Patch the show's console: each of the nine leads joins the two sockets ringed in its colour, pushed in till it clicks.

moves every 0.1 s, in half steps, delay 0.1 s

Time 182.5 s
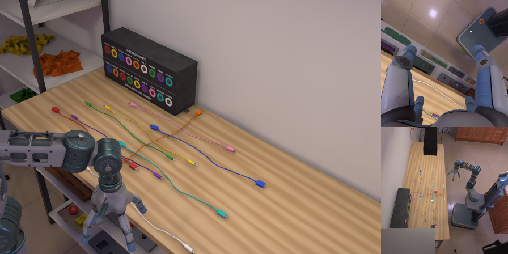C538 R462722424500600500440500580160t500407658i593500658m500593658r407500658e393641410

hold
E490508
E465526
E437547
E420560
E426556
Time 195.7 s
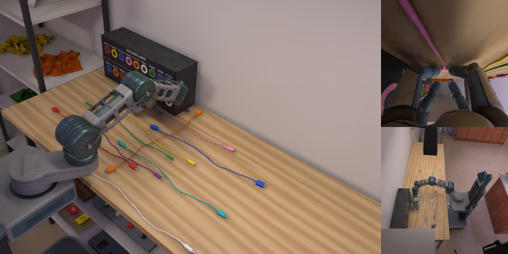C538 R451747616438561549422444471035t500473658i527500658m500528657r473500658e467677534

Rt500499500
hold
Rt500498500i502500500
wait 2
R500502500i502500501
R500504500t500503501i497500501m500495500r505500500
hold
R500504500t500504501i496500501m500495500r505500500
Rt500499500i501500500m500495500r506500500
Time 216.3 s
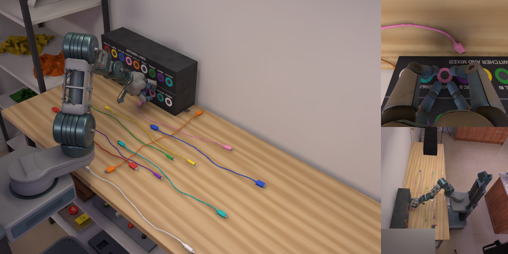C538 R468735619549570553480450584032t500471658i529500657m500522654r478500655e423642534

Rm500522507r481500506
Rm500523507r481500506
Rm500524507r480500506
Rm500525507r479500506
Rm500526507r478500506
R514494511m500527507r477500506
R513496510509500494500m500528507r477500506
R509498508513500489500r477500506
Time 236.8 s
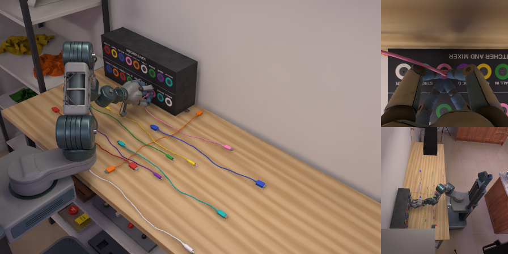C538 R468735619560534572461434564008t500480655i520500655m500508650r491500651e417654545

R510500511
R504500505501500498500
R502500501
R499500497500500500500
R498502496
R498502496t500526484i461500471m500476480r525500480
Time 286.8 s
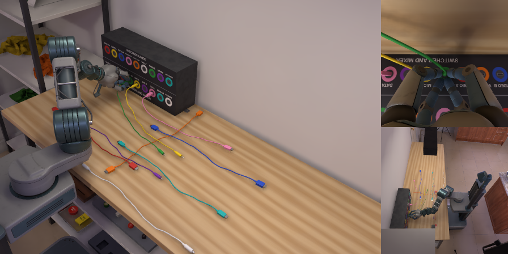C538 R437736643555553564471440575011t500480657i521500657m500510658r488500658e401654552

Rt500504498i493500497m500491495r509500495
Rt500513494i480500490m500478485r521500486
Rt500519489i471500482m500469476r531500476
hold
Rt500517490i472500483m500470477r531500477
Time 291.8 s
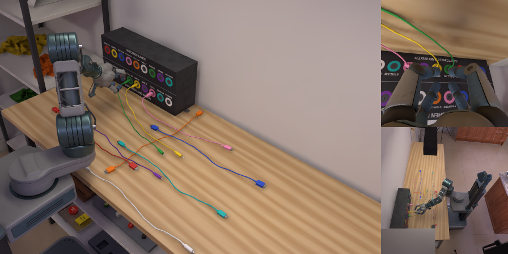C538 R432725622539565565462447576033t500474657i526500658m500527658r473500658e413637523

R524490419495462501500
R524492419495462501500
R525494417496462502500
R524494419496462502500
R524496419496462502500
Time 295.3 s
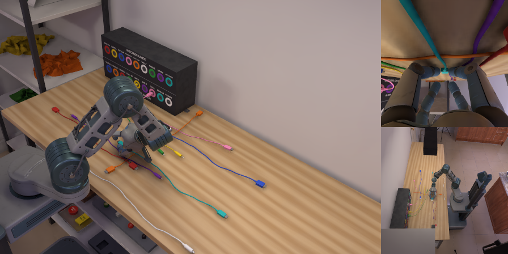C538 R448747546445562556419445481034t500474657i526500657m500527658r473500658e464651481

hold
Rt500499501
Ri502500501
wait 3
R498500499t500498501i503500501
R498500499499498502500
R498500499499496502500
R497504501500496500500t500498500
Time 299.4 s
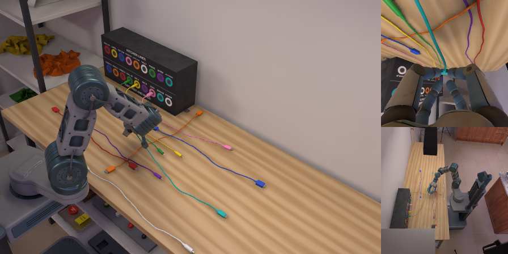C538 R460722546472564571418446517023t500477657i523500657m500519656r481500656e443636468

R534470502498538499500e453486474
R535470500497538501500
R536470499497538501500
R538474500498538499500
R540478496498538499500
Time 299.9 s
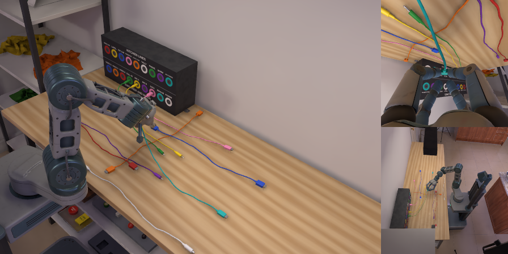C538 R470714546498566575429446545023t500477657i523500657m500519656r481500656e430632462

R541480490498538499500
R541484487498538499500
R542490486498538499500
R544494482497538501500
R547498477499538502500e487502487
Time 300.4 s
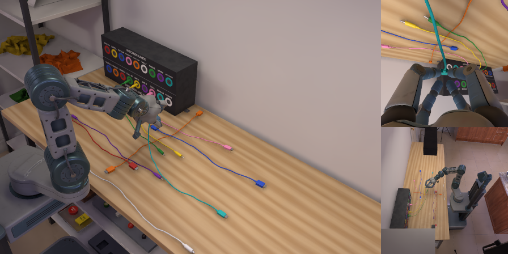C538 R482710543525567570449447568023t500477657i523500657m500519656r481500656e419632459

R549500474500538500500e496500484
R550500472501538498500e498500487
R550502472498538499500e501500494
R549504474498538499500i496499499m500499500r501500500e504500500
R550504472500538500500m500498499r502500499e507500507
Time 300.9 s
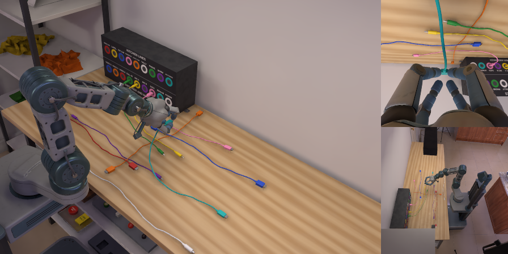C538 R496711535547567557476447581023t500477657i523500657m500519656r481500656e418632456

R550504472500538500500i496499499m500499500r501500500
R549504474498540499500i495499498m500499499r501500499
R549504474498540499500t500504498i495499498m500499499r502500499
R549504474500538500500i494499498m500498499
R550504472500538500500t500503499i496499498m500500501r500500501
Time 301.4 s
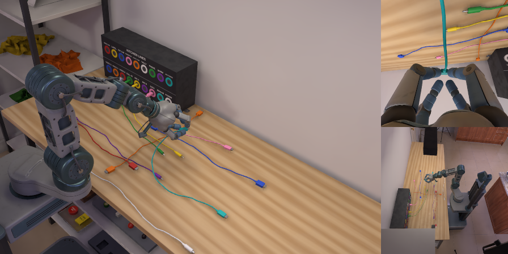C538 R509711527564567538506447585021t500477657i522500657m500517655r483500655e421632460

R549504474498538499500t500502500i497499499m500502501r498500501
R549504474498540499500i497499499m500502501
R550506472498540499500t500503499i496499499m500501500r499500500
R552508469499538497500i495499498m500499499r501500499
R554512465501538498500t500504498i494499497m500498499r502500499
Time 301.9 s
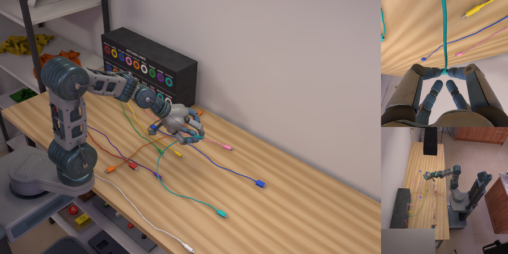C538 R523713518573567512535448578022t500477657i523500657m500518655r482500656e428632471

R555516461501538498500i494499497
R557522457499538497500i494499498
R561530450498538496500i494499498
R562536444498538496500i494499498
R564542441498538496500
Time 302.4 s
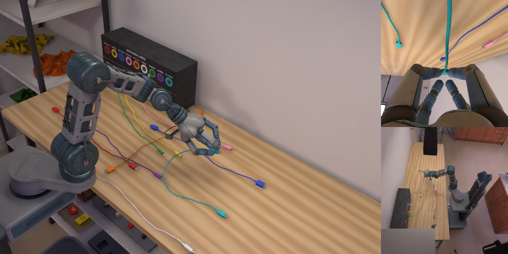C538 R537718507574566489556447563020t500478657i522500657m500517655r483500655e440635485

R565544439499538494500
R566544437499538495500
R566546437498538496500
R564548441498534496500
R561550446498530496500
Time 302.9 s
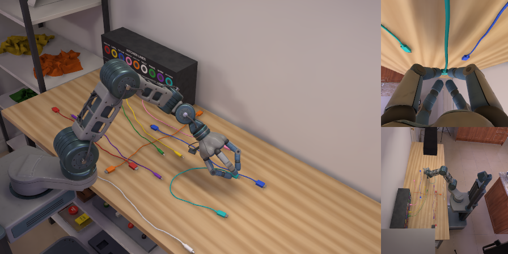C538 R554729490568563462573445540020t500478657i522500657m500517655r483500655e459646497

R552552454499522497500
R541554464499512497500
R529550476
R520542486500500500500e523534493
R511530493e516526493
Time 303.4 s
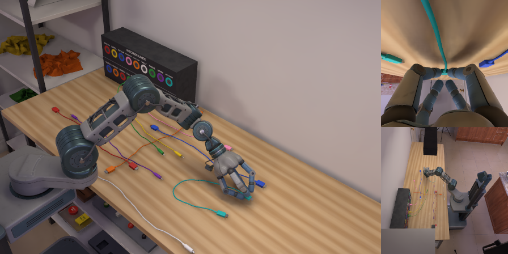C538 R566744478561561450578444528020t500478657i522500657m500517655r483500655e474660500

R504520498t500502500i496499499m500502501r498500501
R500510500i496499499
Rt500502499i496499498
Ri496499498
hold
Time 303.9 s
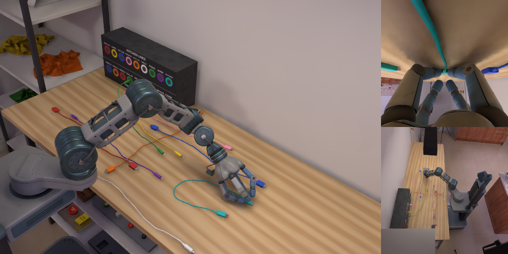C538 R567748477561562450578444528022t500477657i523500657m500518655r482500656e476664499

Rt500502499i497499499
R500498500t500501500i499500500
Rt500499500i501500500m500501500r499500500
R500496500t500497500i503500500m500503500r497500500
Rt500496500i503500500m500504500r496500500
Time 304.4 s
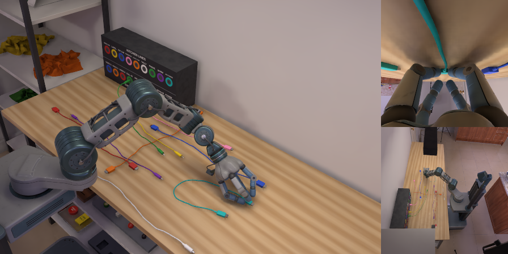C538 R567747477561562451578444528023t500476657i524500658m500518656r481500656e476664499

hold
R500498500t500499500m500503500r497500500
Ri501500500m500504501r496500501
hold
Rm500503501r497500501
Rm500503501r498500501
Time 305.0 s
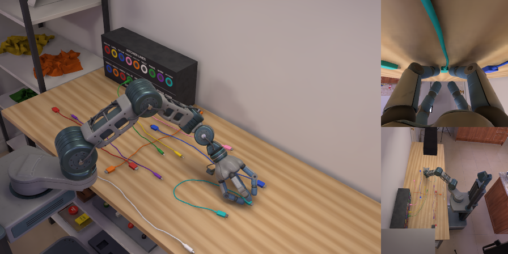C538 R568747477561562451578444528033t500473657i527500658m500525656r475500656e476664499

R500498500m500502501r498500501
R500490500
R497480501
R496466502
R492452505
R477444514500492500500
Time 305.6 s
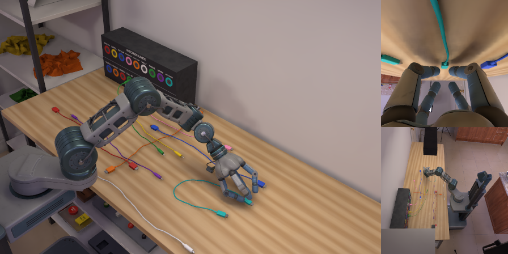C538 R567743477561562451578444528035t500473657i527500658m500527657r473500657e475661499

R461444525502484501500
R443456531502474504500
R432472538501468505500i498500500m500499500r501500500
R428484541501464506500i499500500r501500500
R427488542501462505500i500500499r500500501
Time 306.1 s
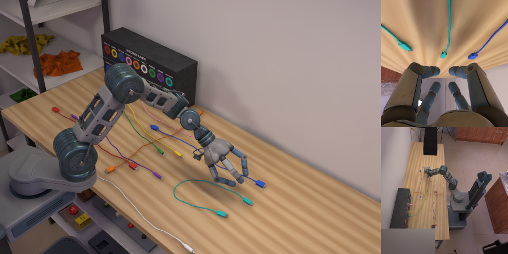C538 R556731485568563463573445541035t500473657i527500658m500527657r473500657e461646493

R426490541503462507500i501500500r499500500
R426492541503464507500i499500500m500499500r501500500
R427492542501464505500t500501500i500500501m500500501r501500500
R429492543501462505500m500500501
R429492543501462505500m500501500
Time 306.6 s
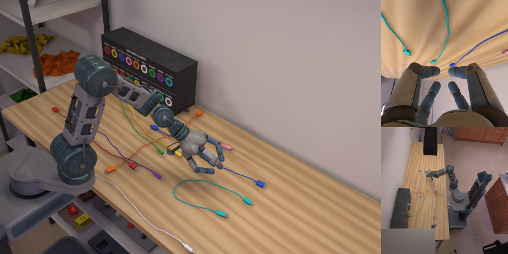C538 R537728497574566488558447562034t500473657i526500658m500526657r474500658e443636483

R427492542500462507500i498500499m500498499r502500499
R428490545499462506500t500501500i499500499m500499499r500500499e453490443
R429490543499462506500e458494439
R428492541500462507500r499500500e463496442
R428492545499462506500i499500500m500499500r501500500e465498446
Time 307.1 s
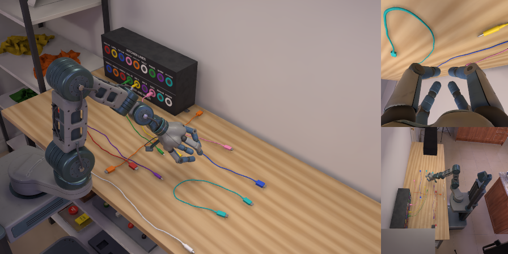C538 R520725508571569510538450578032t500474657i525500657m500525657r475500657e430632469

R428490545499460506500i500500501m500500501r500500501e469498451
R428490545499462506500e473498456
R428490545499462506500e476500462
R426492544497462505500i498500499m500498499r502500499
R428490545498462503500t500501500i499500499m500500499r501500499
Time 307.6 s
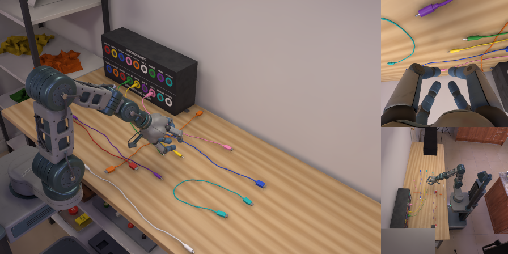C538 R498723522559573534509452587032t500475657i525500658m500525658r474500658e421632457

R428494545497462505500r501500500
R429496543497462505500
R428498545497462505500
R428500545497462505500
R428502545495462504500
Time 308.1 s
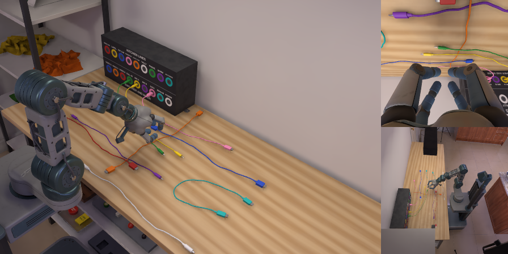C538 R479721534541576549480455587031t500475657i524500657m500525657r475500657e418632452

R427504542496462502500
R426506544496462502500
R426506544496462502500
R428506545496462502500
R429506543496464502500
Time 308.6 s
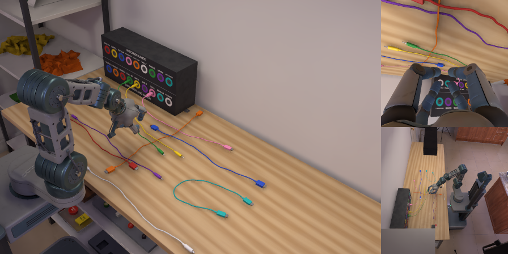C538 R459722547521579557452457576031t500475657i524500657m500525657r476500658e419632454

R429506543495464501500
R426506544495462501500
R426506544495462501500
R426506544495462501500
R426506544496462500500
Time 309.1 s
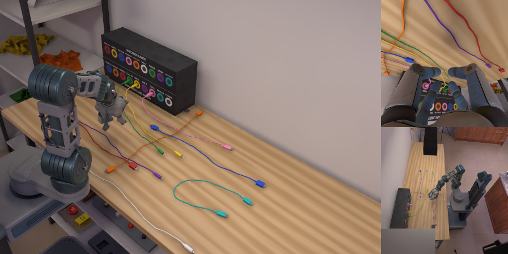C538 R439724559500582557429460558031t500475657i524500657m500525657r476500658e423632463

R426506544497464501500
R426506541496464500500
R426504544496462500500e503510556
R426506544496462500500
R426506541497464498500
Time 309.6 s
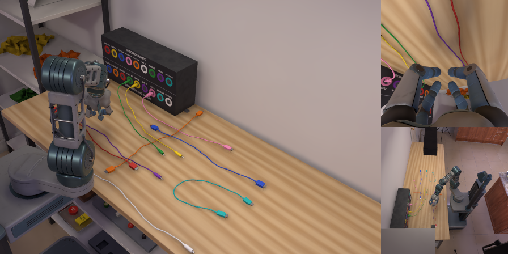C538 R418726571482585550413463532031t500475657i524500657m500525657r476500658e426633477

R425506543497464498500
R425508543497464498500
R428510541497464498500
R438516537498470499500
R448522531498476499500
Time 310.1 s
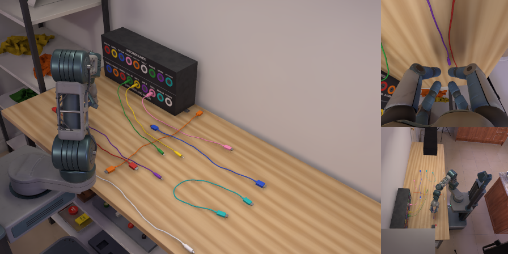C538 R398728582469587538406465502031t500475657i524500657m500525657r476500658e425636496

R470524519
R487522511500496500500
R496514502
hold
hold
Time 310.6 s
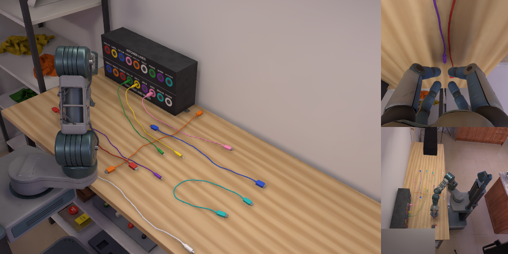C538 R391733587465588533406466492031t500476657i524500657m500525657r476500658e424639505

hold
hold
hold
R498512503500498500500
R494524506500496500500
R492538509500494500500
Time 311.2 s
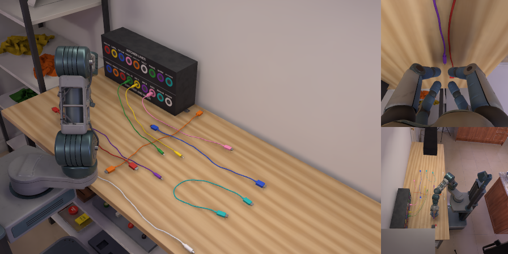C538 R391734587465588533406466492031t500476657i524500657m500525657r476500658e424639506

R493548507500494500500
R494550506
R496544502500498500500
R498530499
R501518498
